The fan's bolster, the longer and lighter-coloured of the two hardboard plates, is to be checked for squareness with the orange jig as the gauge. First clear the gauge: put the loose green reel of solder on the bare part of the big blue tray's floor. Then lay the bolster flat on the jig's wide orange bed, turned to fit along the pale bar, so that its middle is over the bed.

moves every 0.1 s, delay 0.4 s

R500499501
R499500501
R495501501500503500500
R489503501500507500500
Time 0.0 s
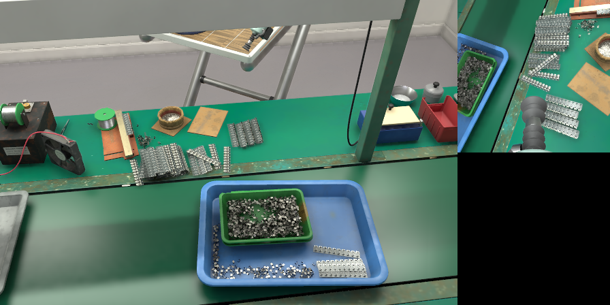C543 R512659530447569451440511579040e506546598

R482505502499511500500
R475507503499516500500
R468508505499520500500e508506491
R462510507498524500500e509508490
R458511512497528501500e510510486
R454511516496533502500e510511483
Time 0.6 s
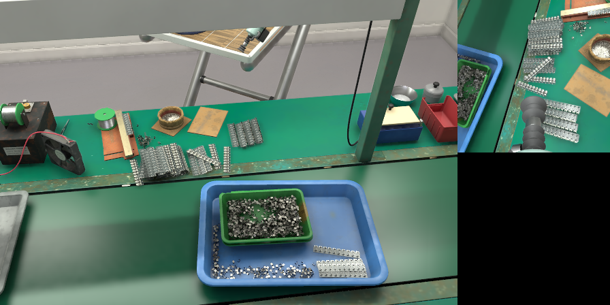C543 R508661530443569456448512585040e507547596

R453511521495536503500e510513480
R452511527494539504500e510515478
R454510533493543506500e510517477
R458509538492545507500e509518475
R463509542491548509500e508520473
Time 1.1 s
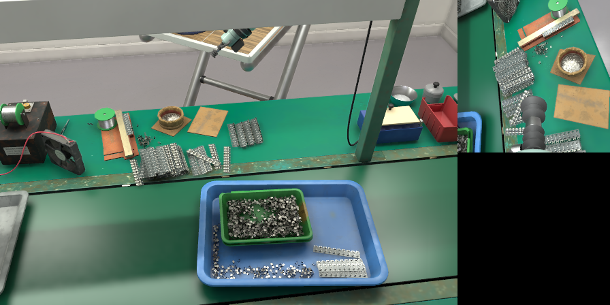C543 R486667535427567486495516599040e511552589

R470509545490550511500e507522471
R479510545489551513500e505524470
R486511544488553515500e503525469
R494512540488554516500e501527468
R501515534488554518500e499528468
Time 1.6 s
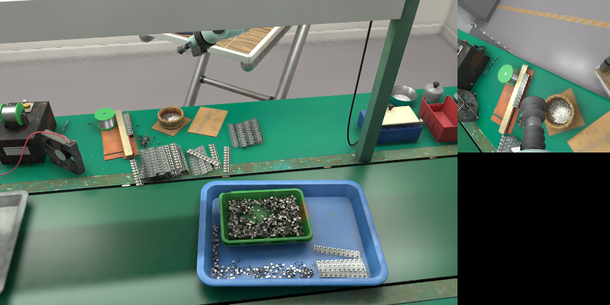C543 R461673553430560539566533567040e517561576

R506518526487554519500e496529468
R508522517487555520500e494530468
R508525508487554520500e492531469
R505527498486553520500e490531471
R500528490486552520500e488531472
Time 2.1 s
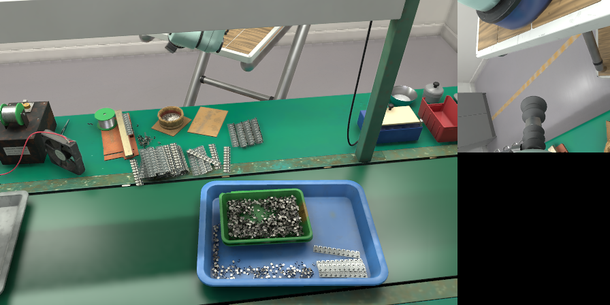C543 R455680575474560576574562476040e519575559

R494530482485550519500e486531474
R487529476484547519500e485530476
R479527473484545518500e484529478
R471524471483543517500e482529479
R464521470483540517500e482528482
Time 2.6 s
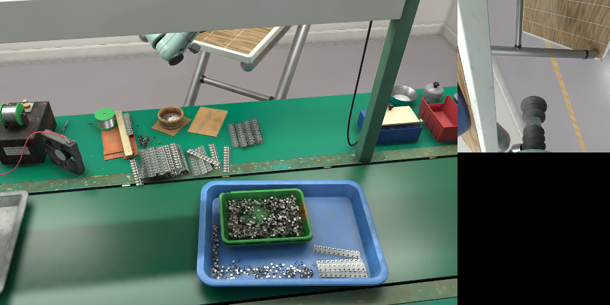C543 R457695578521579558488561422040e515593542

R460517471483536516500e483527484
R457512474482532515500e484526486
R455507477482529514500e484524488
R455502480483526513500e485522490
R457499483484522512500e487520492
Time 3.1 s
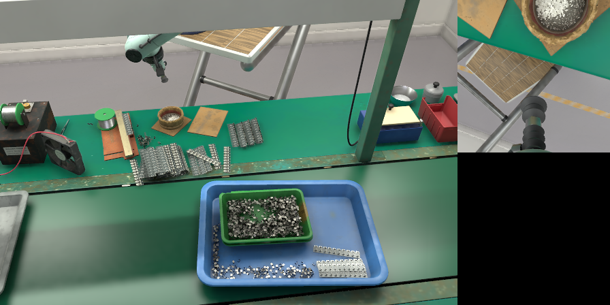C543 R444710562520598510414522453040e506610530

R460496485485519511500e488519493
R464494488487515510500e489517494
R469494491488512508500e490515496
R474493494490510507500e492512497
R479493496492508506500e494509498
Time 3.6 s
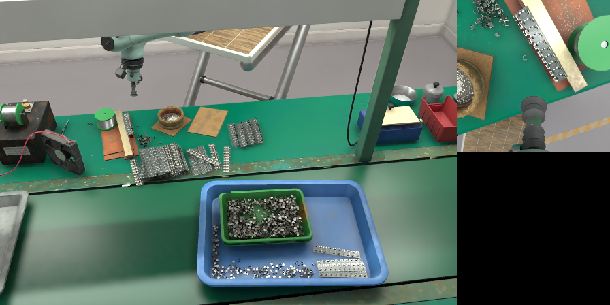C543 R420714549490596475400491503040e497623523

R486495497494506504500e496507499
R492497499497503502500e498505499
R497498500499501501500
hold
hold
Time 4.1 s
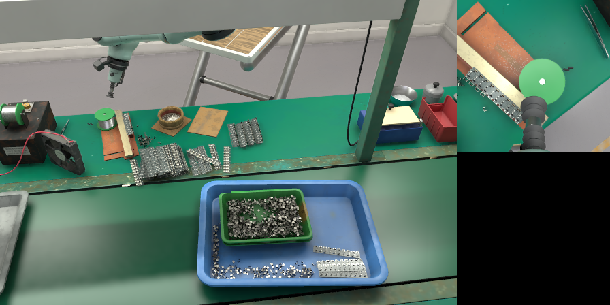C543 R403711543469586460406480529040e492631521

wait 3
R501498502
hold
hold
R500500501501500499500
R500502501502500498500
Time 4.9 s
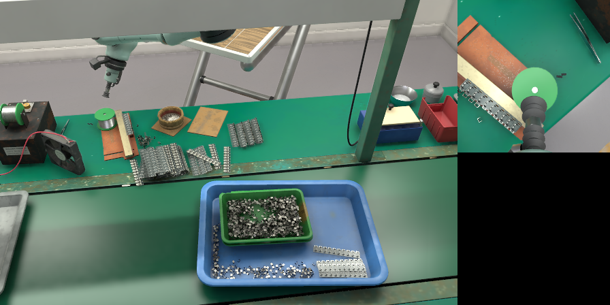C543 R401710543466585459408479532040e491632521

R500504502504500497500
R500505502506500496500
R500507502507500494500
R501509502508500493500
R500511502510500492500e494503498
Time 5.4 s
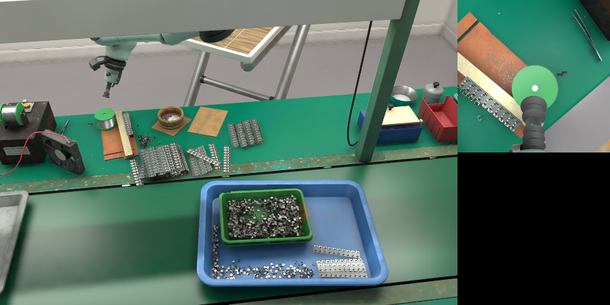C543 R401711543468586461407480532040e491631521

R500512502511500491460e493506498
R500513503510500492500
R500514503509500493500
R500515502507500494500
R501515501505501496500
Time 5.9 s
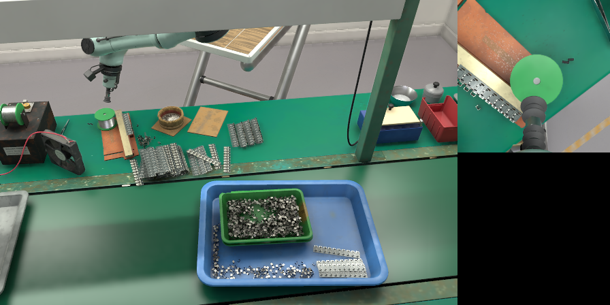C543 R401716543480595476405487529040e487631520

R501512501503500498500e498511499
R501508501e499510500
R500504501
hold
hold
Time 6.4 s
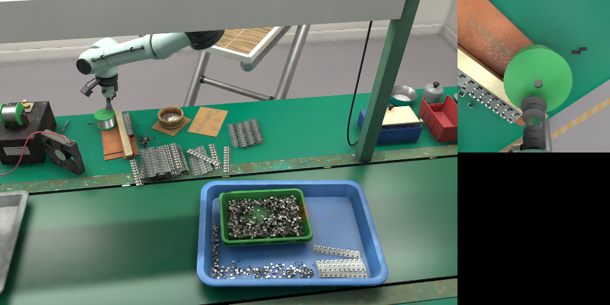C543 R401725544490599489404494528000e483635519

hold
hold
R500493501
R501484501
R502474499e507482502
R507466497500499500500e514478504
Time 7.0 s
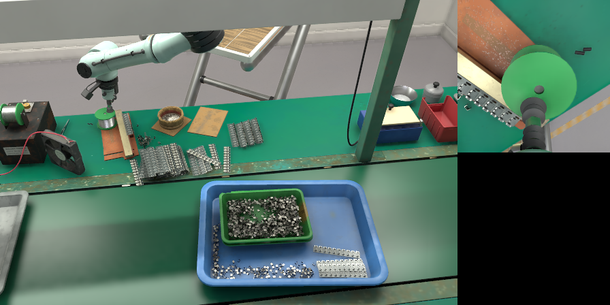C543 R401726544491599490404494528000e482638519

R519467489500496500500e528476508
R532474482500493500500e541478513
R541485477500491500500e548484517
R545494474500490500500e550490520
R547498473500490500500e548493522
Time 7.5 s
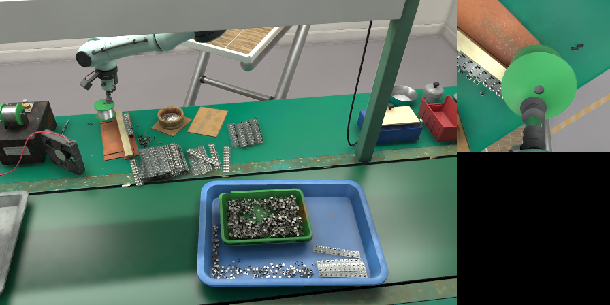C543 R403715543491599490404494526000e486631520

R547499474500490500500e545493524
R546499474500490500500e541494525
R546498473500490499500e538495526
R546498474500490499500e535496526
R547498474500489500500e532496526
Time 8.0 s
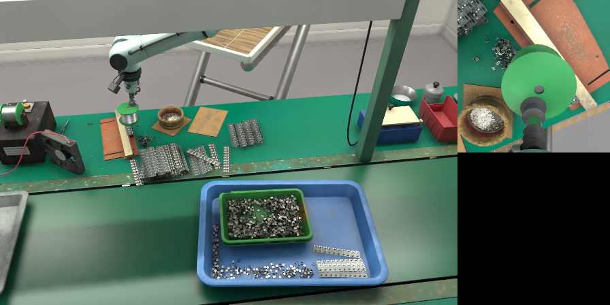C543 R427710529493599489401494509000e511623530

R547498474500489500500e528497525
R546498474499490500500e525498524
R546498474499490500500e522500522
R546498473500490500500e519501520
R546498474500490500500e516502518
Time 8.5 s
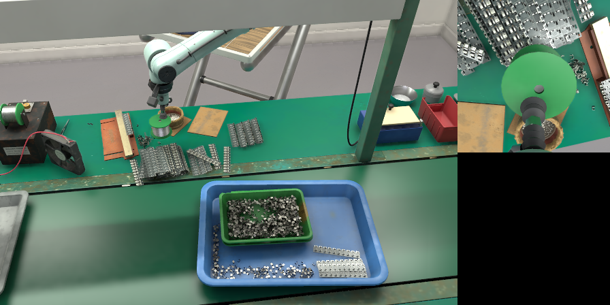C543 R453710515496599489401495488000e532620544

R546498474499490499500e514503516
R546498474499490499500e512504514
R545498474499490500500e510505512
R546498474499490500500e508506509
R546498474499489500500e506507507
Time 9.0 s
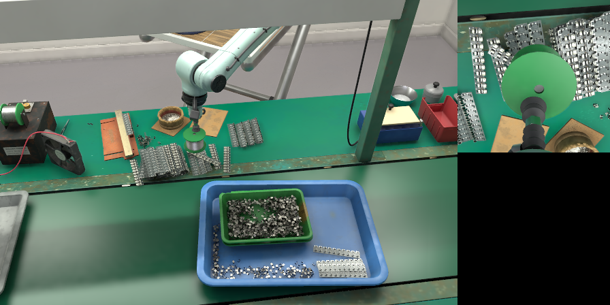C543 R479710500499599489405495469000e544621556

R546498474499489500500e504508504
R546498474499490499500e503508502
R546498474499490499500e501509499
R546497474499490500500e499510497
R546498474499490500500e497511494
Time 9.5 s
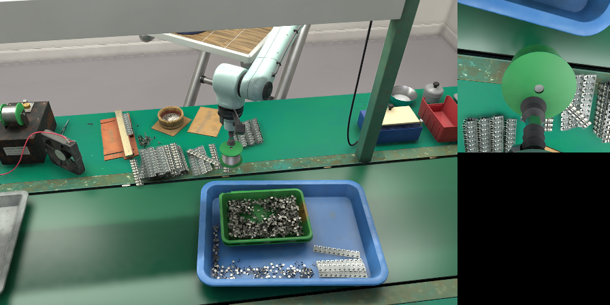C543 R505710485501599488413495451000e549624562

R545498474499490499500e495512491
R545498474498490499500e493514489
R545498474498490500500
R546498474499490500500
R544501474499490499500
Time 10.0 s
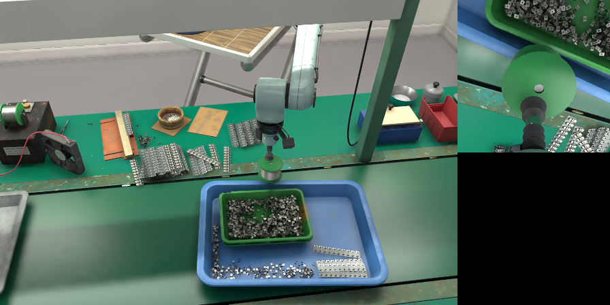C543 R531710470504599488425495435000e549630562

R538512477498491499500
R531524481498493499500
R517530490499496499500
R505530497
R501523499
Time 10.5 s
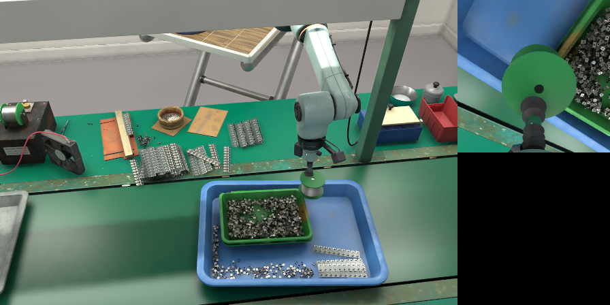C543 R557711456506599488439494421000e542640552

R499514500
R499505501
hold
hold
R500502500500500500530
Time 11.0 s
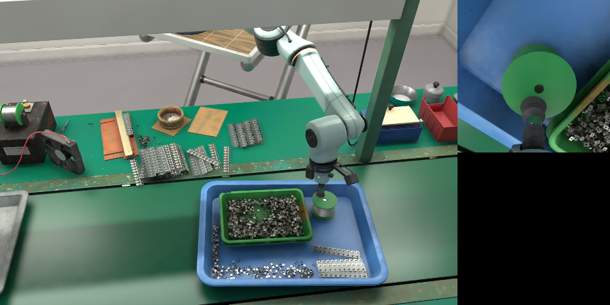C543 R563726452507599487443494418000e532655543

hold
hold
hold
R499499501
hold
R499494501
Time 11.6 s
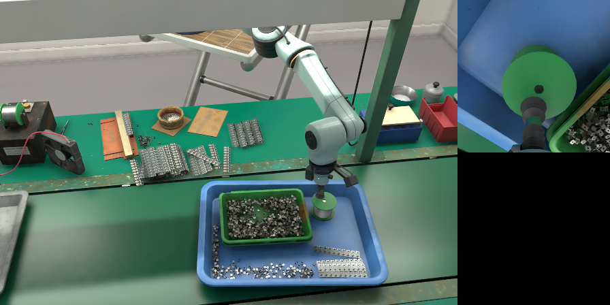C543 R563727452507599488443494418000e530656543

R499485501
R496479506498501499500e521482515
R489480515495503497500
R482482521493505496500
R474488529491506494500
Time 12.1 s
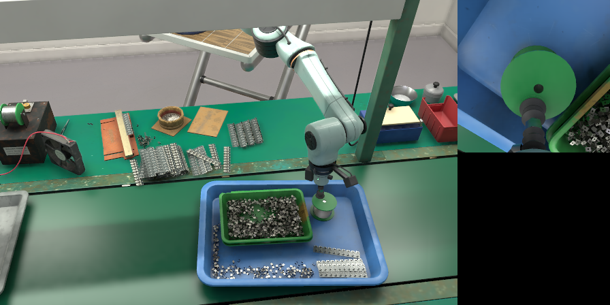C543 R563727452507599487443494418040e531655543

R467494537488508492500e532465542
R464497541487509492500e524465537
R463498541488509492500e514464528
R463498541488509491500e507466520
R463498541489508491500e504473516
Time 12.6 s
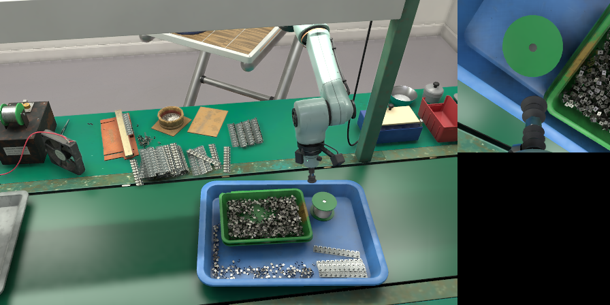C543 R556718460513596477437490423040e548639559

R464498541491508491500e505485514
R464498540493508492500e506495513
R464498539497507494500e504497509
R465499539502507496500e501495504
R465500540507508498500e497490499
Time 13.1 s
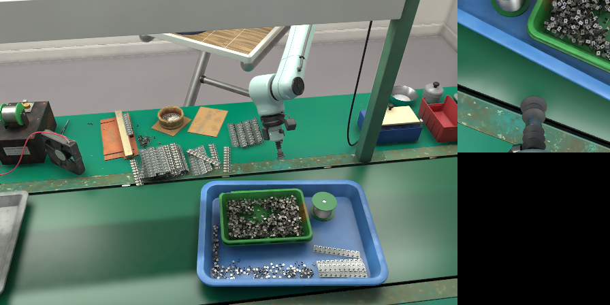C543 R536718482524584452423486438040e555621574

R465500540511508500500e494486495
R465500540513508502500e493485493
R465501540514508503500e492487491
R465501539514508503500e492489490
R465501539514509503500e492492489
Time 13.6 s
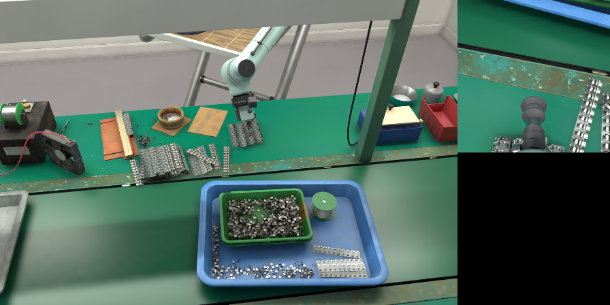C543 R516717504524581447413493450040e557617578

R468500538513509503500e493495490
R471500534512508504500e493497490
R477500526509505503500e495499491
R484500518506504502500
R492500510
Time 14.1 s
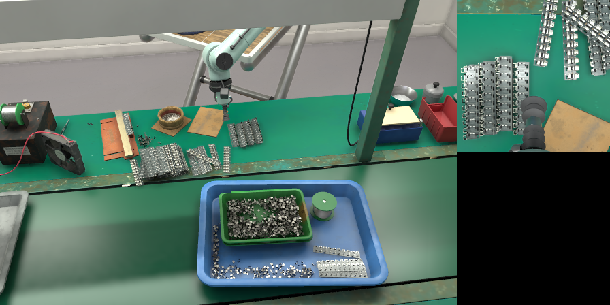C543 R496718526513593466407500464040e553611574

hold
hold
hold
R499503503502500501500
R498508506504500501500
